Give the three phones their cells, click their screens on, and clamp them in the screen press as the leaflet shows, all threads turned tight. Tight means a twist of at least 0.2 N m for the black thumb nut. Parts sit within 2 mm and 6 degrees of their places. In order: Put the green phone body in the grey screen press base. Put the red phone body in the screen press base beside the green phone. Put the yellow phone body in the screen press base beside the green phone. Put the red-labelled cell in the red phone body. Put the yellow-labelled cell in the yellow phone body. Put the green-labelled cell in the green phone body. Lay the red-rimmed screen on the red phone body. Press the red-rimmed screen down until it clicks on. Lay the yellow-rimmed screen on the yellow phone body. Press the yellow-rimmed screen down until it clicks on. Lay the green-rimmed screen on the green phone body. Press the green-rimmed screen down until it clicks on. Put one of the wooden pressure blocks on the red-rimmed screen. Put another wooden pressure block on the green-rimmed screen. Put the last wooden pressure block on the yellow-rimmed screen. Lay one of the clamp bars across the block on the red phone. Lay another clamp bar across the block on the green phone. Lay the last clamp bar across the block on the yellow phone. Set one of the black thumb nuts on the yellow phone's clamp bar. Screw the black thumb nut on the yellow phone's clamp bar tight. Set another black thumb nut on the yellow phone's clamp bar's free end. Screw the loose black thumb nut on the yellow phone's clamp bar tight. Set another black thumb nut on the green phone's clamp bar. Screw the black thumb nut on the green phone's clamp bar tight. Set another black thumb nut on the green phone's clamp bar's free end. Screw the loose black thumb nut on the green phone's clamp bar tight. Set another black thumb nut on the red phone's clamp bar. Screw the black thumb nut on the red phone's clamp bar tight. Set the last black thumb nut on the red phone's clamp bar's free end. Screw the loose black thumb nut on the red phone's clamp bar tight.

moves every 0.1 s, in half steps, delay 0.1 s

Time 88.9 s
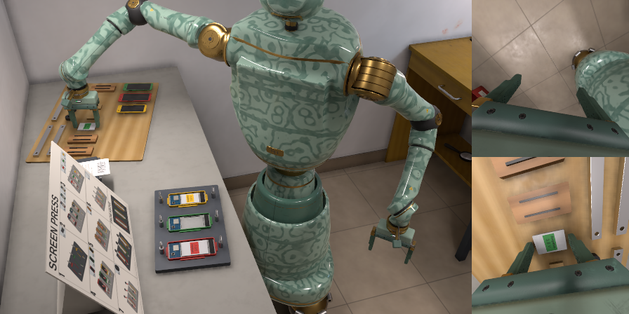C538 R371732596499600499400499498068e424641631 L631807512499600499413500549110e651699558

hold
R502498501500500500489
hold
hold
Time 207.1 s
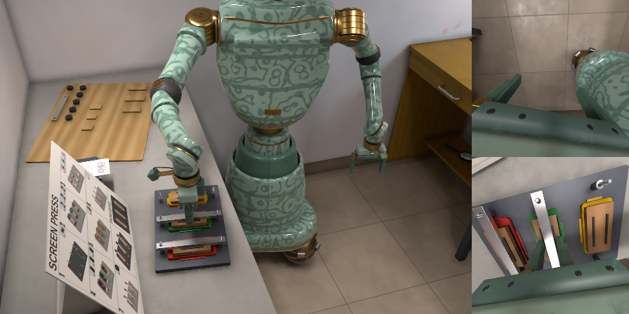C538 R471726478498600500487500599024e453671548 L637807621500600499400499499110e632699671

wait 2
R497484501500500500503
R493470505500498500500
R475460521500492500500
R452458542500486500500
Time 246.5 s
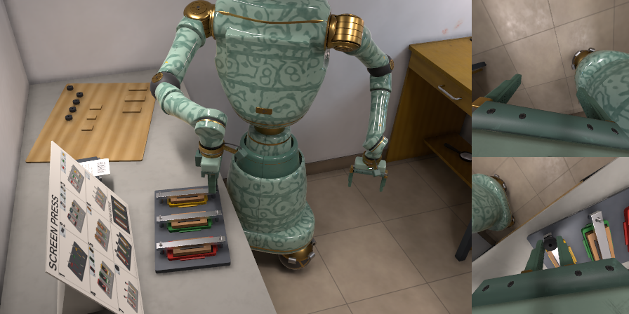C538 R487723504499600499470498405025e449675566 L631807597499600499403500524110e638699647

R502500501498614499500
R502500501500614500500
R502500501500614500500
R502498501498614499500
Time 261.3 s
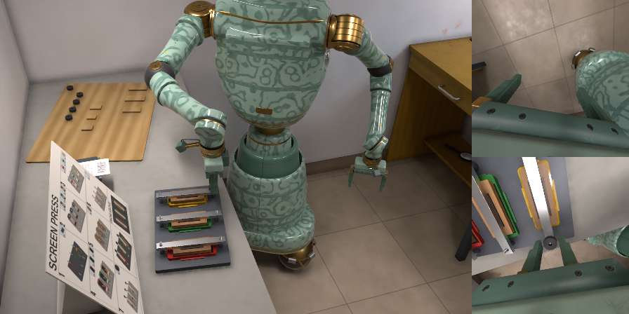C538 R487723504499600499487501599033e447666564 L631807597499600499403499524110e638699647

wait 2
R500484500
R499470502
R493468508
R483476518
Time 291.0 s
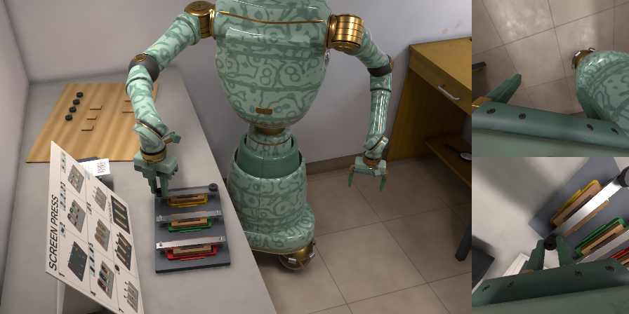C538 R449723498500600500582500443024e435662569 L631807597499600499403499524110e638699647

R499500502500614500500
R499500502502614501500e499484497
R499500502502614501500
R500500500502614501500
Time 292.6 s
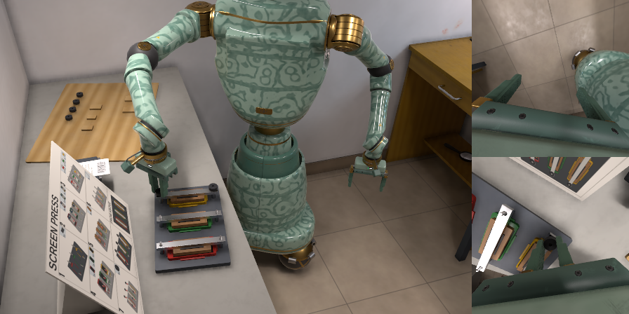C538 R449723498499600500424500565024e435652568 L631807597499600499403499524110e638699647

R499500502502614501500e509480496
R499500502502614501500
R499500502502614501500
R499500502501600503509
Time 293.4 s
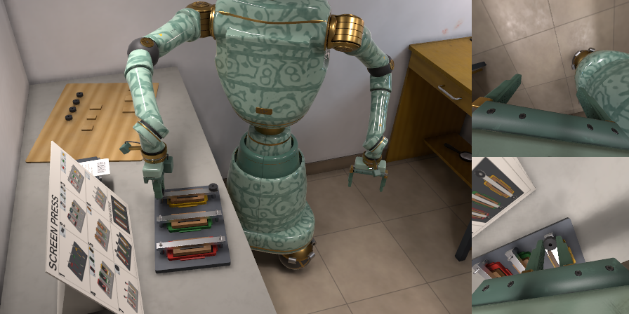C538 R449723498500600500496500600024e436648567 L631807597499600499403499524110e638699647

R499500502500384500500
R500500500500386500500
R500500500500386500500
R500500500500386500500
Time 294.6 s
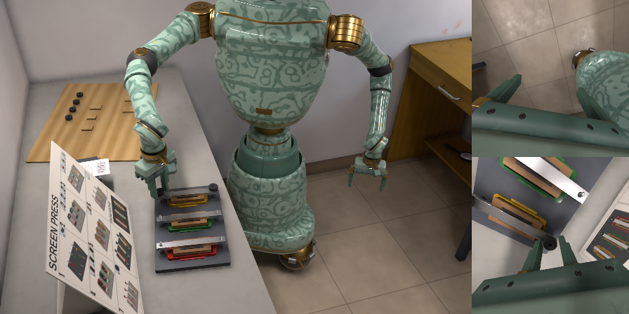C538 R449723498500600500445500416033e434657569 L631807597499600499403499524110e638699647

R498500499500386500500
R500500500500386500500e501508503
R499498502498386499500
R499498502498386499500
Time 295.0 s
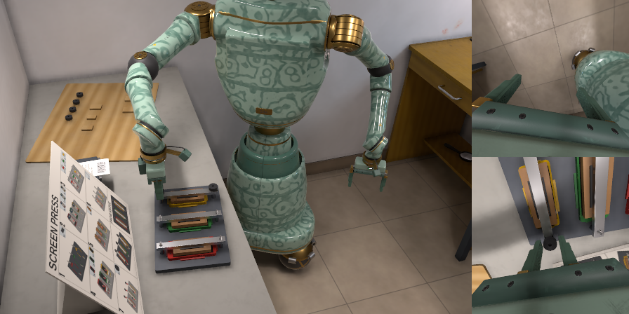C538 R449723498500600500526500403033e434660569 L631807597499600499403499524110e638699647

R500500500500386500500
R502500501500386500500
R500500500498386499500e501506503
R499500502498386499500
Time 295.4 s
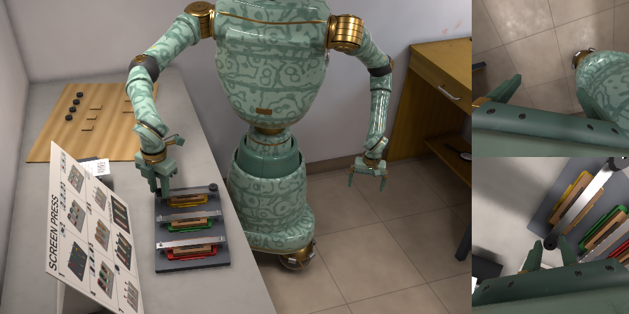C538 R449723498500600500589500455033e435663569 L631807597499600499403499524110e638699647

R500498500500388500500
R500500500500394500500
R500500500500432500500
hold
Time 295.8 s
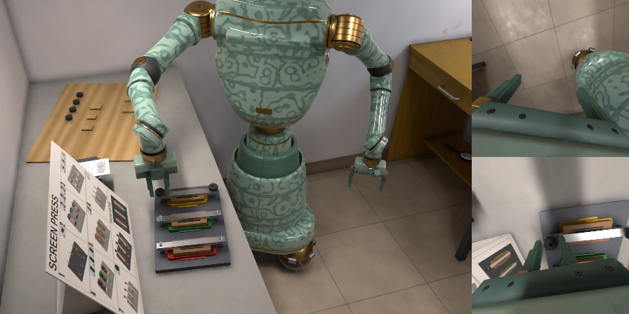C538 R449723498500600500595500530033e435665569 L631807597499600499403499524110e638699647

R502498501498496499500
hold
hold
R500498500500548500489
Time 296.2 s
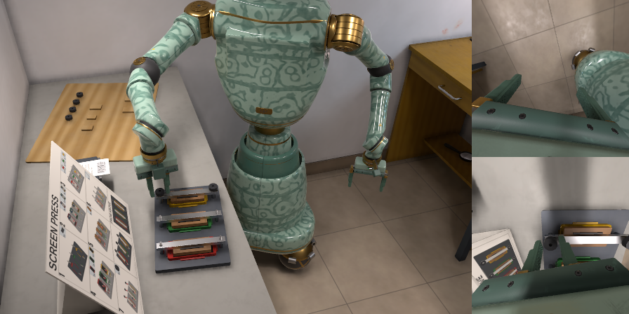C538 R449723498500600500594500535033e435666570 L631807597499600499403499524110e638699647

R500498500502594501500e499486497
R500498500502612501500
R500498500500614500500
R500498500499614502497
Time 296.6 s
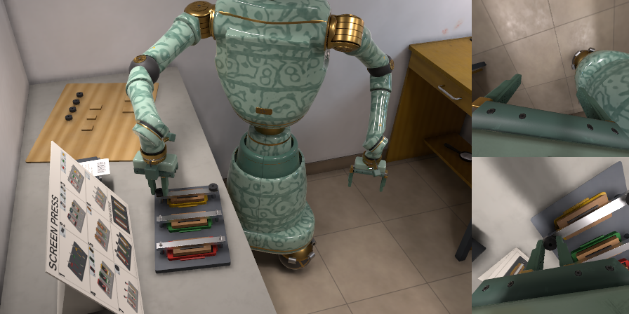C538 R449723498500600500592500462024e435663569 L631807597499600499403499524110e638699647

R499498502500614500500
R499498502500614500500e496484498
R500498500502614501500
R500498500502614501500
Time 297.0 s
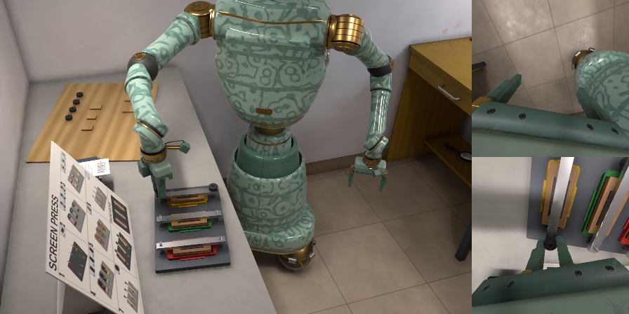C538 R449723498500600499543500410024e434662569 L631807597499600499403500524110e638699647

R500500500500614500500
R500500500500614500500
R500500500502614501500e504482497
R500500500502614501500
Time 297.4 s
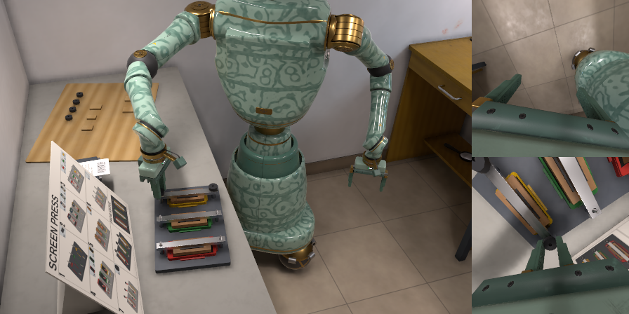C538 R449723498500600499461499408024e434659569 L631807597499600499403500524110e638699647

R500500500500614500500
R500498500500614500500
R500500500502614501500
R500500500502614501500
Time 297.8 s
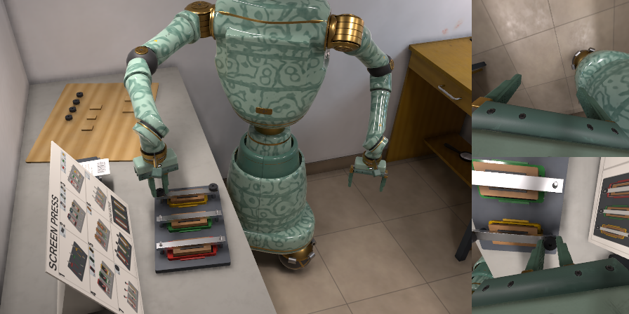C538 R449723498500600500406500467024e434656569 L631807597499600499403500524110e638699647

R500500500500614500500e502480496
R500500500499614502500
R499500502501614503500
R499500502502614501500
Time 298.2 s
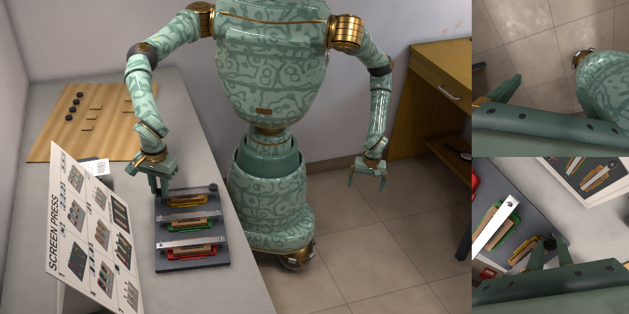C538 R449723498500600500412500548024e435653568 L631807597499600499403499524110e638699647

R499498502500614500500
R499500502500614500500
R499500502502614501500e509480496
R499500502502614501500
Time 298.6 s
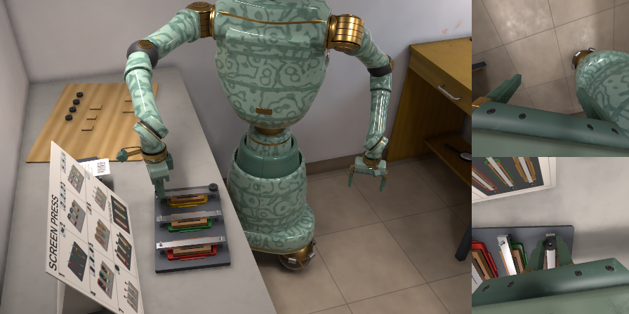C538 R449723498500600500477500597024e435650567 L631807597499600499403499524110e638699647

R499500502501600503509
R499498502500532500500
R500498500500458500500
R500498500500418500500
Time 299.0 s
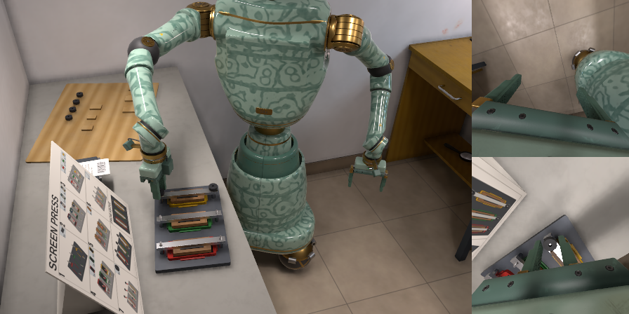C538 R449723498500600500513500599033e436648567 L631807597499600499403500524110e638699647

R502500501500410500500
R500498500500412500500
R499500502500424500488e499506502
R499500502500486500500
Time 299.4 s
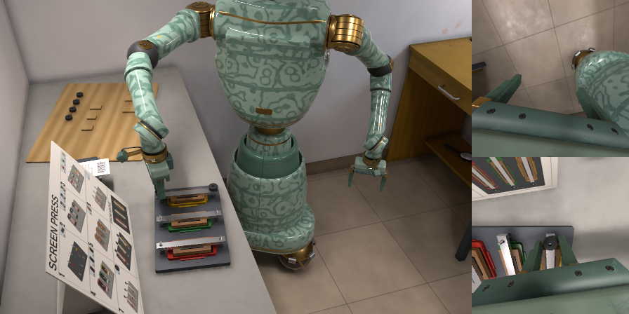C538 R449723498499600500458500591032e436651567 L631807597499600499403500524110e638699647

R499498502500554500500
R499498502500590500500
R499500502500592500493
R499500502500560500504
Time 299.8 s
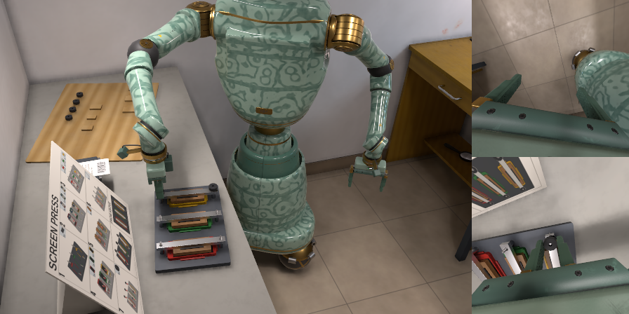C538 R449723498500600500500500600025e436649567 L631807597499600499403499524110e638699647

R499498502502522501504
hold
hold
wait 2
R499498502500530500500
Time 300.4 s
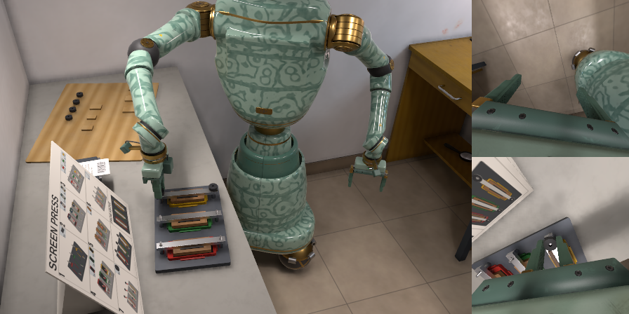C538 R449723498500600500511500599024e436649567 L631807597499600499403499524110e638699647

R501498503500556500500e505486496
R501498503500546500500
R501498503502520501510
R499498502502506501509
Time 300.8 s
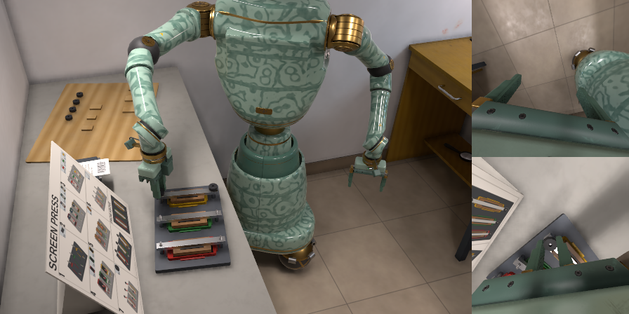C538 R449723498500600499535500594024e437647567 L631807597499600499403499524110e638699647

hold
R500500500
hold
hold
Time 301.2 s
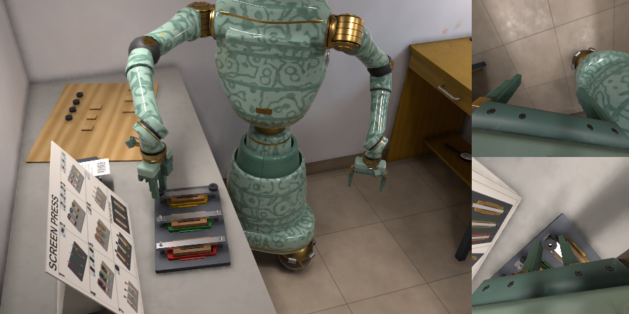C538 R449723498500600500537500593033e437647567 L631807597499600499403499524110e638699647

hold
hold
R502498501498456499500
R502498501498414499500
R499500502500396500500
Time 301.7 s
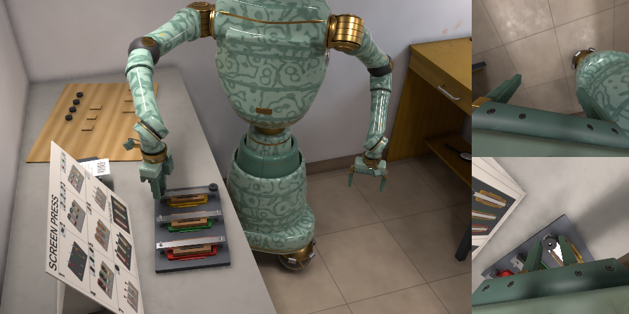C538 R449723498500600500517500599033e437648567 L631807597499600499403499524110e638699647

R499500502500396500500
R500500500500396500500e496510503
R500500500500394500500
R500498500498394499500
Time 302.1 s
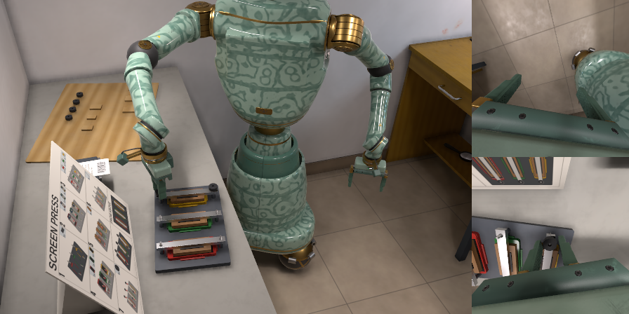C538 R449723498499600500444500583033e436651568 L631807597499600499403499524110e638699647

R498498499500394500500
R500500500500396500500
R502500501500410500488e500508500
R499500502500484500500
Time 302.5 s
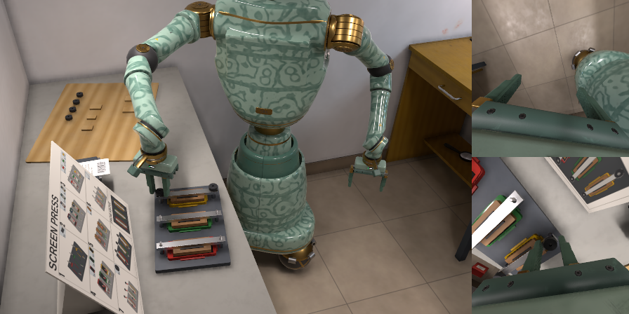C538 R449723498499600500401499514030e435654568 L631807597499600499403499524110e638699647

R500498500500564500500
R500498500500604500500
R500498500500612500500
R501498503500614500500e503482495
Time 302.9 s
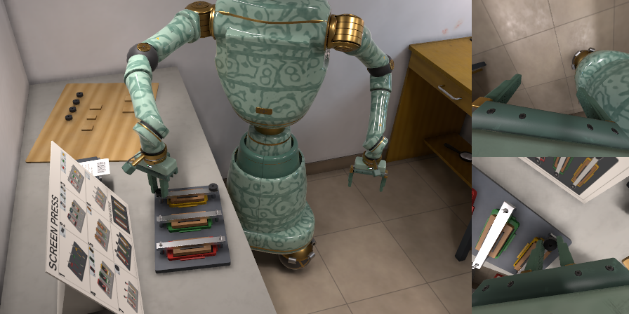C538 R449723498500600500420500560026e435653568 L631807597499600499403499524110e638699647

R499498502502616501500
R499498502502614501494
R497498501499606502500
R499498502500570500500
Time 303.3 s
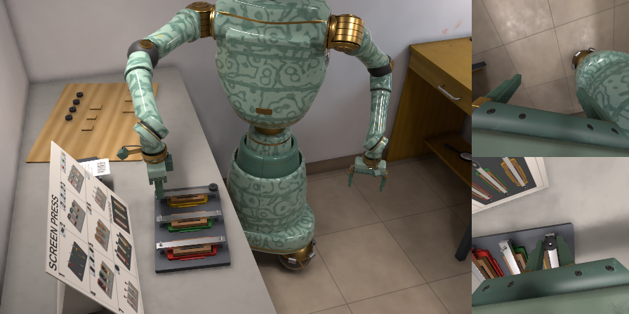C538 R449723498500600500489500599026e436650567 L631807597499600499403499524110e638699647

R499498502500528500500
hold
hold
R501498503502532501500e506490497
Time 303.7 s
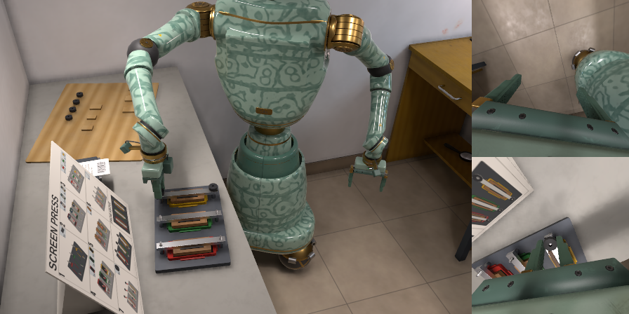C538 R449723498500600499510501599025e436649567 L631807597499600499403499524110e638699647

R501500503502558501500
R501500503500544500500
R499498502500516500510
R499498502500504500509
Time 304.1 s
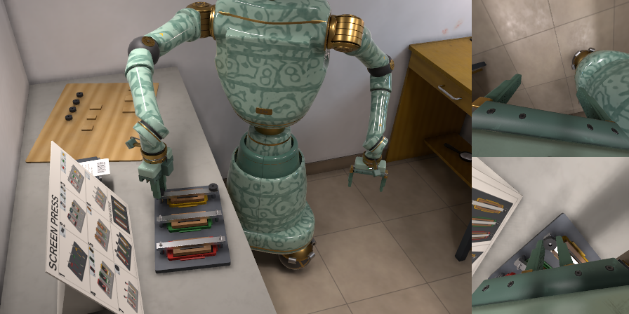C538 R449723498500600499536501593024e437647567 L631807597499600499403499524110e638699647

hold
hold
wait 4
R500486500
R499472502
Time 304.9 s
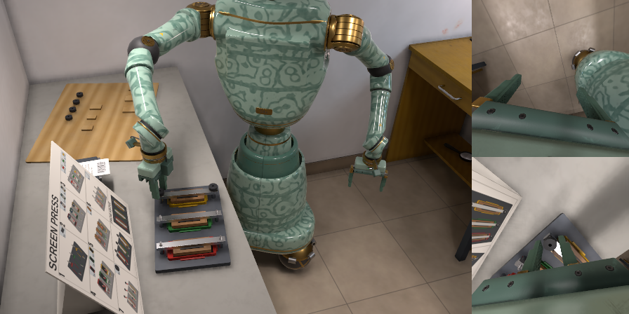C538 R449723498500600499537501593033e437647567 L631807597499600499403499524110e638699647

R496466507
R490472518500498500500
R475482537500492500500
R462492561502488501500
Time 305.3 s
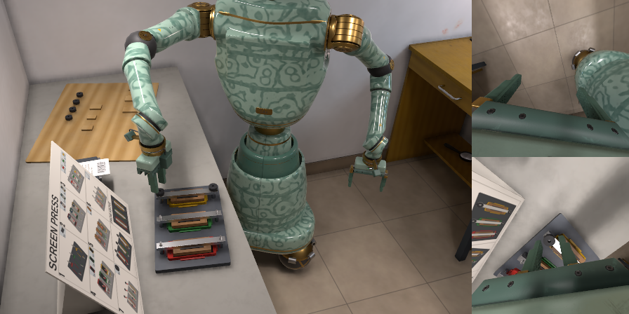C538 R447717501500600499536501593033e431642571 L631807597499600499403499524110e638699647

R447496585501482498500e423470565
R436496602501476498500e414478583
R432498609500472500500e412490598
R431500610500468500500e422500601
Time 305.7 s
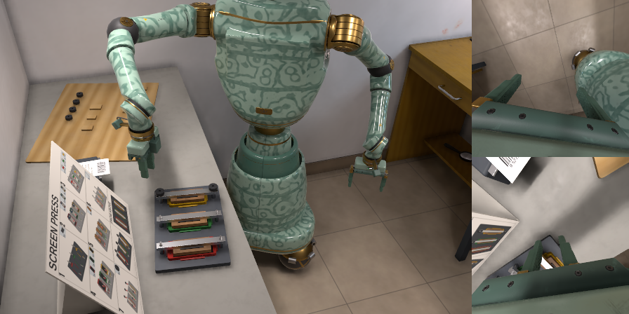C538 R437716516500600499524501597033e418638582 L631807597499600499403499524110e638699647

R432498609503466499500
R431498610503464499500
R431500610503462499500
R432500609500460500500
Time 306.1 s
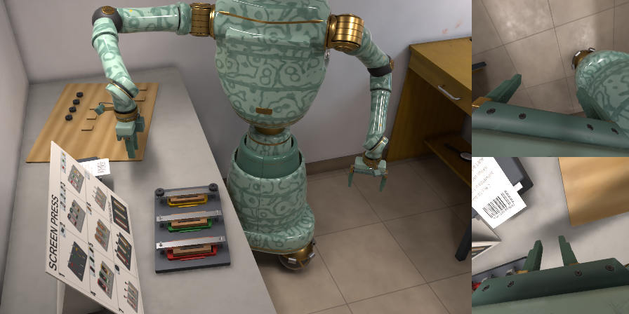C538 R421716542500600499497501600033e400640612 L631807597499600499403499524110e638699647

R433498607500458500500
R432498609502458501500
R432500609502458501500
R430500608502456501500
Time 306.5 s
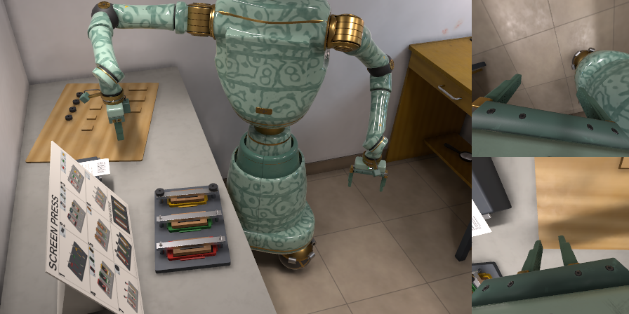C538 R408716562500600499471501596033e396645632 L631807597499600499403499524110e638699647

R430500608503456499500
R429500609502456501500
R429502609502456501500
R430502608502458501500
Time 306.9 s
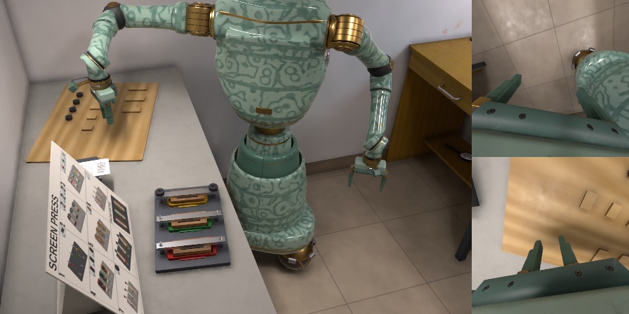C538 R394716584500600499442501582033e399655657 L631807597499600499403499524110e638699647

R430502608502458501500
R429504609502460501500e543538571
R430506612502460501500e542542557
R431508610502462501500e539536546
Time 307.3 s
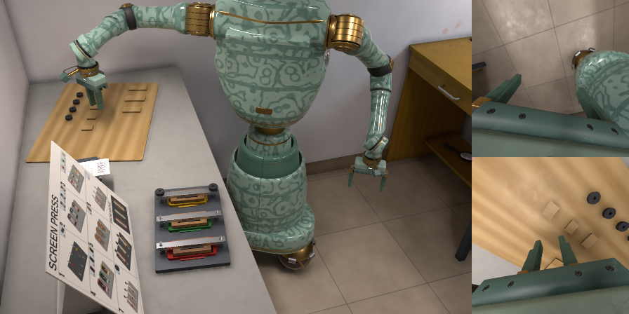C538 R379717607500600499420501560033e407663674 L631807597499600499403499524110e638699647

R429508609502464501500e532530533
R429510609502466501500e526528523
R429516609502470501500e520530513
R430520608502472501500e516532504
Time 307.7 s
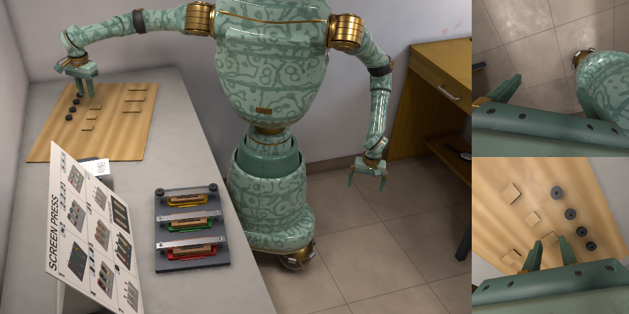C538 R365719629501600499407501537033e414670682 L631807597499600499403499524110e638699647

R438528596502476501500
R451534582501482503500
R469536553503488504500
R485530524
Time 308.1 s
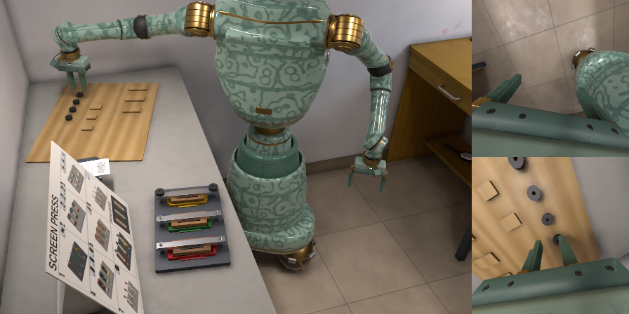C538 R351725651501600499402501520033e416677682 L631807597499600499403500524110e638699647

R493518508502498501500
hold
hold
hold
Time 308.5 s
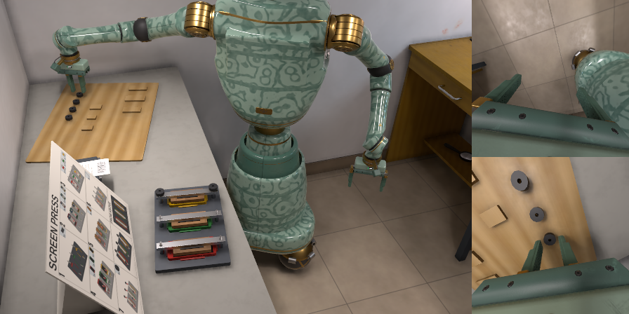C538 R350729652500600500402500518033e416677681 L631807597499600499403500524110e638699647

hold
R500504500500504500500
R500508500500508500500
R500516500499508502500e504512497
R502522501499508502500e505518496
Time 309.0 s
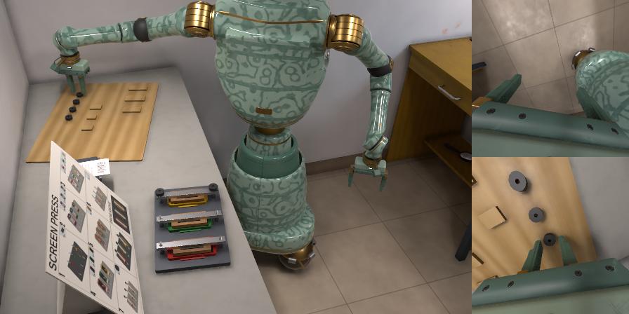C538 R350730652500600500402500521033e416678681 L631807597499600499403500524110e638699647

R502520501
R500514500
hold
R500502500
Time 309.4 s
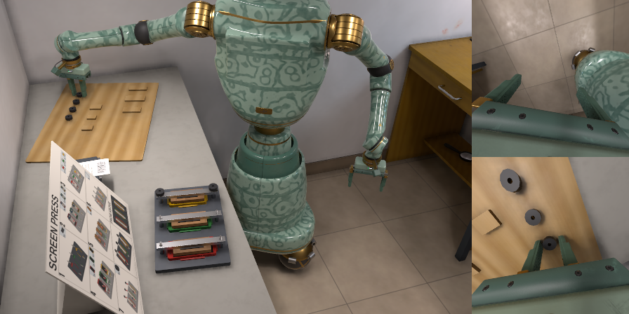C538 R350734652499600500403499524033e417680680 L631807597499600499403500524110e638699647

hold
R500500500500500500486
hold
hold
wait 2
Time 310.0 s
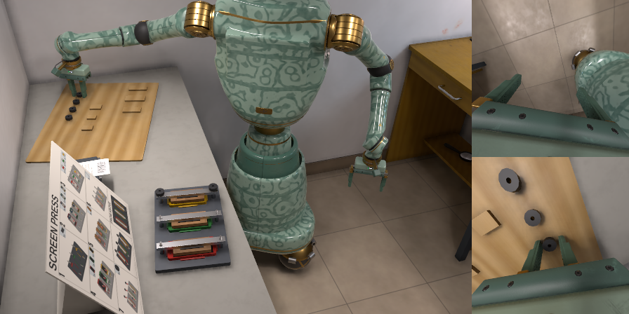C538 R350734652499600500403499524033e417680680 L631807597499600499403500524110e638699647

hold
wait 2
R500496500500500500493
R500488500500500500504
R500476500
